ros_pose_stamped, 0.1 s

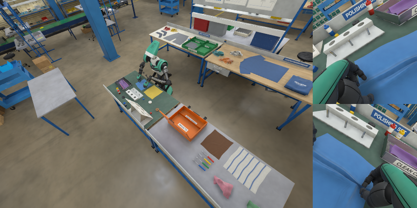R 414 -85 13, 0 18 -98, 100 1 0, 0, tips 16 46 121, 16 61 124, 6 45 63, -10 43 56, -22 42 51. L 432 110 15, -1 -18 -98, -100 5 0, 21, tips 15 -23 124, 15 -74 126, 6 -44 74, -9 -40 66, -22 -39 60. Base. Camera 1277 1692 1656, -34 -53 -78, -75 65 -12
right_pose: {position: {x: 0.4142, y: -0.0849, z: 0.0133}, orientation: {x: -0.699, y: -0.709, z: -0.065, w: 0.066}}
right_gripper: {position: 0.0000}
right_thumb: {thumb_x: 0.0163, thumb_y: 0.0461, thumb_z: 0.1213}
right_index: {index_x: 0.0163, index_y: 0.0613, index_z: 0.1236}
right_middle: {middle_x: 0.0064, middle_y: 0.0448, middle_z: 0.0625}
right_ring: {ring_x: -0.0101, ring_y: 0.0434, ring_z: 0.0558}
right_little: {little_x: -0.0219, little_y: 0.0416, little_z: 0.0511}
left_pose: {position: {x: 0.4324, y: 0.1105, z: 0.0153}, orientation: {x: 0.685, y: -0.723, z: 0.060, w: 0.065}}
left_gripper: {position: 0.0210}
left_thumb: {thumb_x: 0.0152, thumb_y: -0.0230, thumb_z: 0.1244}
left_index: {index_x: 0.0150, index_y: -0.0744, index_z: 0.1258}
left_middle: {middle_x: 0.0063, middle_y: -0.0436, middle_z: 0.0742}
left_ring: {ring_x: -0.0095, ring_y: -0.0398, ring_z: 0.0655}
left_little: {little_x: -0.0215, little_y: -0.0394, little_z: 0.0597}
base: {forward: 0.0000, left: 0.0000, turn_left: 0.000}

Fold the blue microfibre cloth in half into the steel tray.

right_pose: {position: {x: 0.4140, y: -0.0851, z: 0.0098}, orientation: {x: -0.699, y: -0.709, z: -0.062, w: 0.067}}
right_thumb: {thumb_x: 0.0168, thumb_y: 0.0571, thumb_z: 0.1163}
right_index: {index_x: 0.0183, index_y: 0.0501, index_z: 0.1203}
right_middle: {middle_x: 0.0064, middle_y: 0.0446, middle_z: 0.0632}
right_ring: {ring_x: -0.0104, ring_y: 0.0429, ring_z: 0.0558}
right_little: {little_x: -0.0212, little_y: 0.0408, little_z: 0.0514}
left_pose: {position: {x: 0.4312, y: 0.1106, z: 0.0114}, orientation: {x: 0.685, y: -0.723, z: 0.056, w: 0.067}}
left_gripper: {position: 0.0045}
left_thumb: {thumb_x: 0.0151, thumb_y: -0.0276, thumb_z: 0.1248}
left_index: {index_x: 0.0149, index_y: -0.0718, index_z: 0.1252}
left_middle: {middle_x: 0.0062, middle_y: -0.0436, middle_z: 0.0744}
left_ring: {ring_x: -0.0094, ring_y: -0.0398, ring_z: 0.0656}
left_little: {little_x: -0.0214, little_y: -0.0396, little_z: 0.0597}
base: {forward: -0.0001, left: 0.0000, turn_left: 0.000}
